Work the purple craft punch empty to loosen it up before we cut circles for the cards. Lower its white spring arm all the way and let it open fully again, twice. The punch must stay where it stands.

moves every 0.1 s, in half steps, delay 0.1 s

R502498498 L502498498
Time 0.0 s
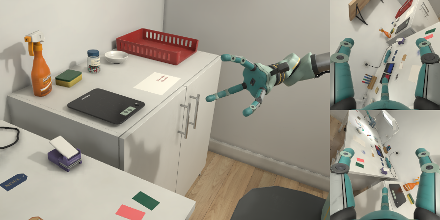C529 R545586433415507447448469579142t500418647i571541647m429541647e647550430 L464579305476507597591537520142t500582647i571459647m429459647e502607191

Rt500508503i497498502m503498502
Rt500537510i482491507m517490507
Rt500568507i463482510m536479510
Rt500589489i452477507m546473507
Rt500575476i457479501m541476502
Rt500543479i474487499m525485499
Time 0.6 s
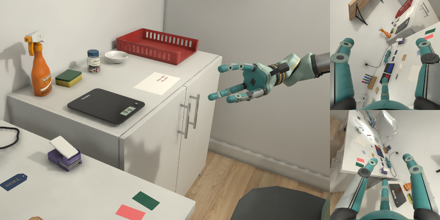C529 R545587433415507447448469580055t500487655i539526657m460523657e647550430 L464579305476507597591537520142t500582647i571459647m429459647e502607191

Ri493496499m508495499
Rt500505496i499499499m499500500
Rt500495503i497496492m506497492
Rt500485509i494493475m506497474
Rt500473513i501496459m503499458
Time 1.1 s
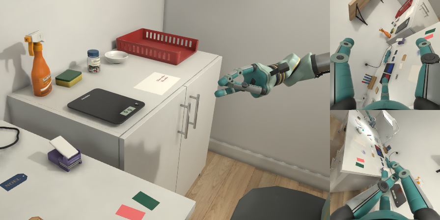C529 R545587433415507447448469580027t500529634i513512654m484509655e647550430 L464579305476507597591537520142t500582647i571459647m429459647e502607191

Rt500480508i506501465m493504463
Rt500483508i505505476
Ri502503492m498504492
Rt500494502i502502497m498502497
Ri501501498m499501498
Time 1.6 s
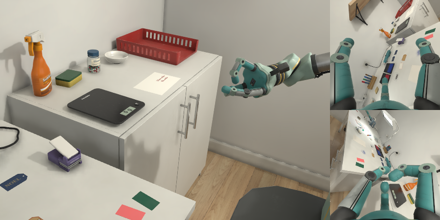C529 R545587433415507447448469580011t500505646i515509610m484509610e647550430 L464579305476507597591537520142t500582647i571459647m429459647e502607191

R492502497502504500500
R478510493502508498500
R453524489504518496500
R425536489503528492500
R405542488503536490500
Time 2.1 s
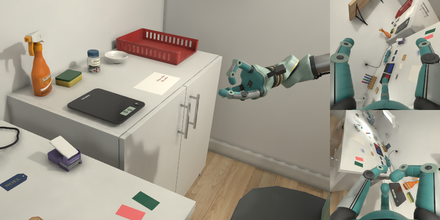C529 R541588433413508451451469581010t500500647i516510609m483510608e646551430 L464579305476507597591537520142t500582647i571459647m429459647e502607191

R393544493503540490500
R393540495503540488500
R402536496503536486500
R414530495503530484500
R424526495503522484500
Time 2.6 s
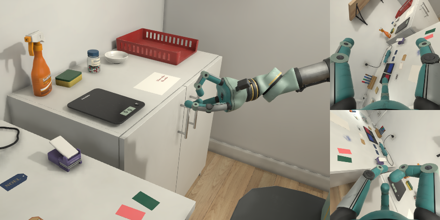C529 R520598432405516475471470591010t500500647i516510609m483510608e640559436 L464579305476507597591536520142t500582647i571459647m429459647e502607191

R430524494503518484500
R432524496501516484500
R432524498501514482500
R430524498501510478500
R420526501500510472500
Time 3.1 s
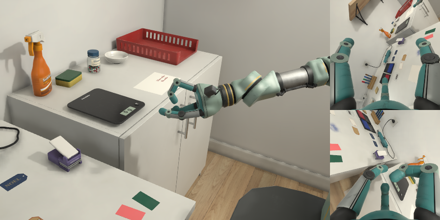C529 R504604432405527488480472594010t500500647i516510609m483510608e629569441 L464579305476507597591536520142t500582647i571459647m429459647e502607191

R408528502500508468500
R392528507500510462500e361526527
R380526509499510456500e339514522
R372522508499508452500e320496513
R372518504499508450500
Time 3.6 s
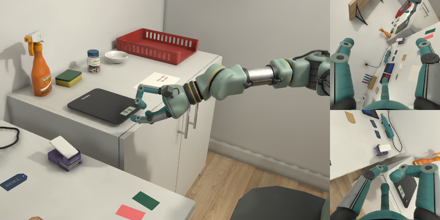C529 R484611434413549494480477595010t500500647i516510609m483510608e605575447 L464579305476507597591537520142t500582647i571459647m429459647e502607191

R378516500499508450500
R387514495501508450500
R403514492503508454500
R419512493503508460500
R444512496504508470500
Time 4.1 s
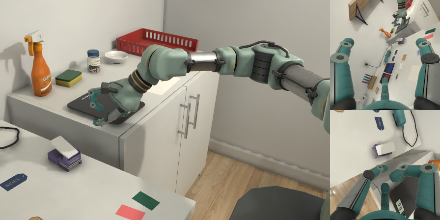C529 R460616434435576497478485596010t500500647i516510609m483510608e568571444 L464579305476507597591536520142t500582647i571459647m429459647e502607191

R464508498503508480500
R482504499501506488500
hold
hold
hold
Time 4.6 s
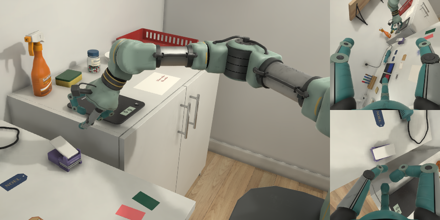C529 R452618434448585501481487597010t500500647i516510609m483510608e553568438 L464579305476507597591536520142t500582647i571459647m429459647e502607191

hold
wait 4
R482498501
R456502501
R424518501
R410536500
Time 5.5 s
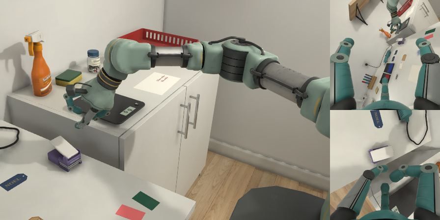C529 R447619434448585501481487597010t500500647i516510609m483510608e550568437 L464579305476507597591536520142t500582647i571459647m429459647e502607191

R424554501
R450562501
R478558501
R494550500502500502500
R500542500
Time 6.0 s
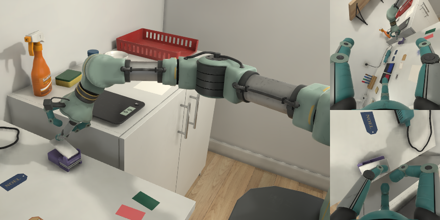C529 R435630434448586501481487597010t500500647i516510609m483510608e536575426 L463579305476507597591536520142t500582647i571459647m429459647e502607191

R502540498
R502536500
R504530500
Rt500497502
Rt500495503
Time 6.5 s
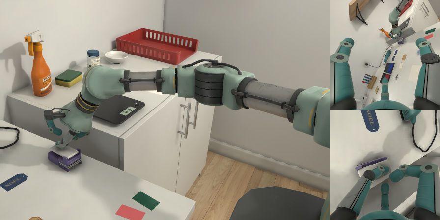C529 R434636434447585501481486597012t500504644i516510609m483510608e535579425 L464579305476507597591536520142t500582647i571459647m429459647e502607191

R504512504t500494504
Rt500493504
Rt500492505
Rt500491505
R506502504t500490505
R506482502t500490505
R508460500t500489506
R508440496e500462508
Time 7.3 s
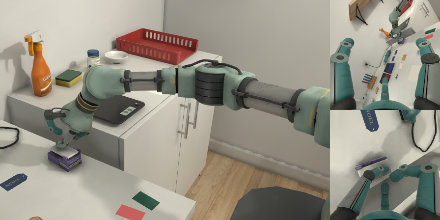C529 R434636434447585502481486597011t500502646i516510609m483510608e535579425 L463579305476507597591536520142t500582647i571459647m429459647e502607191

R510440495
R508452496
Rt500502499
R504492500t500506497
R502512502t500506497
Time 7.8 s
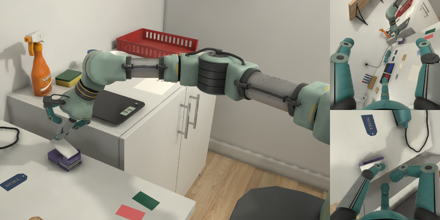C529 R435626433448585502481486597014t500493650i516510609m483510608e536572427 L464579305476507597591536520142t500582647i571459647m429459647e502607190

R502526502t500504498
R500536502
R500538502
R500536500
R502536502
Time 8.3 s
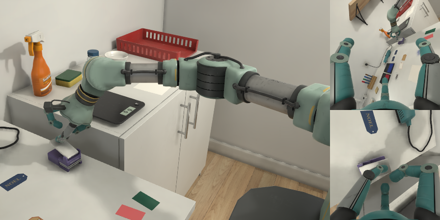C529 R435631434448585502481486597010t500500647i516510609m483510608e536575426 L464579305476507597591536520142t500582647i571459647m429459647e502607190

R502534502
R502528502
R502520502t500498501
R504516502t500496502
R504514504
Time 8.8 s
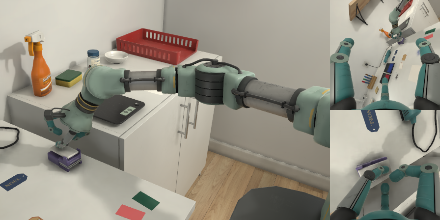C529 R434636433447585501481486597012t500503645i516510609m483510608e535579425 L464579305476507597591536520142t500582647i571459647m429459647e502607191

Rt500494503
Rt500493504
hold
R506510504t500493505
R506498504t500492505
R508482503t500491505
R510458501t500491505
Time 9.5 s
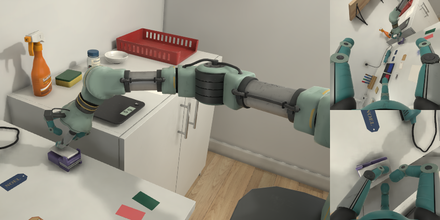C529 R434636434447585502481486597011t500502645i516510609m483510608e535579425 L464579305476507597591536520142t500582647i571459647m429459647e502607191

R516432499t500492505
R530408496500500498500
R546394497
R564390498500500498500t500503498e553432543 Le498500500
R582398497498500496500t500505497
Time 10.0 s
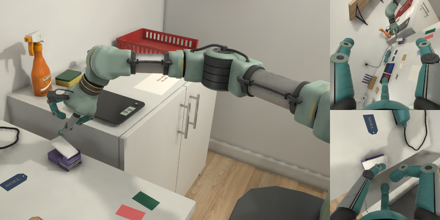C529 R439621434448586502481486597014t500494651i516510609m483510608e539571429 L464579305476507597591536520142t500582647i571459647m429459647e502607190

R598410498t500505497
R606424497t500503498
R604438498
R596452498500500498500
R574466497
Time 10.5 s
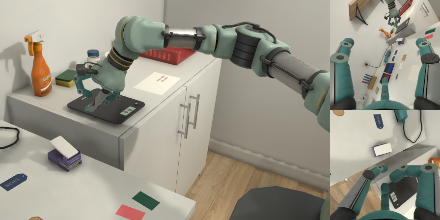C529 R458604433449586502481487597010t500500647i516510609m483510608e557560440 L464579305476507597591536520142t500582647i571459647m429459647e502607190

R552478499
R528488498
R514494499500500498500
hold
hold
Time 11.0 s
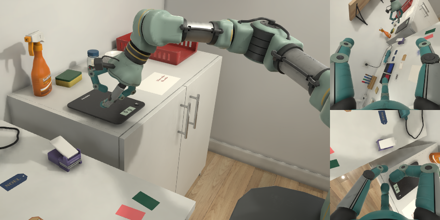C529 R467601433450587502481487597010t500500647i516510609m483510608e566557443 L464579305476507597591536520142t500582647i571459647m429459647e502607190

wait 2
Rt500499500
Rt500488504i503501511m497502511
Rt500467509i518510531m483510531
Rt500439505i540523537m460523537
Rt500435496i548527524m452527524
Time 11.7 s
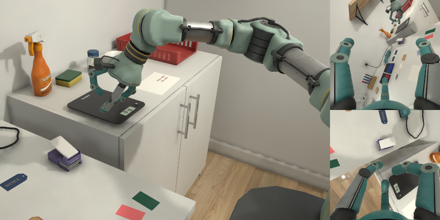C529 R467601433450587502481487597040t500476654i526515632m474515632e566557443 L464579305476507597591536520142t500582647i571459647m429459647e502607190

Ri533519508m467519508
Rt500478493i518510499m482510499
hold
hold
hold
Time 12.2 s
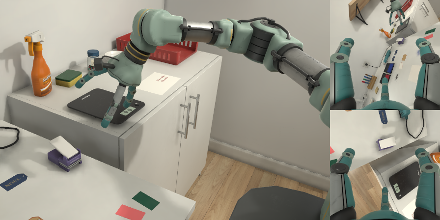C529 R467601433450587502481487597142t500419647i570541647m429541647e566557443 L464579305476507597591536520142t500582647i571459647m429459647e502607190

hold
hold
hold
hold
hold
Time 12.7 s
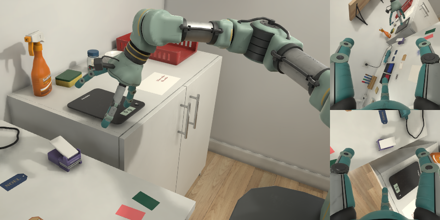C529 R467601433450587502481487597142t500418647i571541647m429541647e566557443 L464579305476507597591536520142t500582647i571459647m429459647e502607190

hold
hold
hold
hold
hold
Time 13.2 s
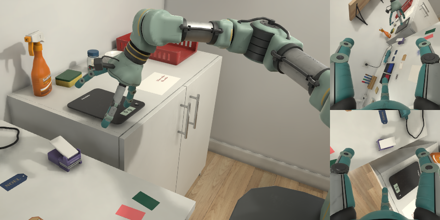C529 R467601433450587502481487597142t500418647i571541647m429541647e566557443 L464579305476507597591536520142t500582647i571459647m429459647e502607190

done
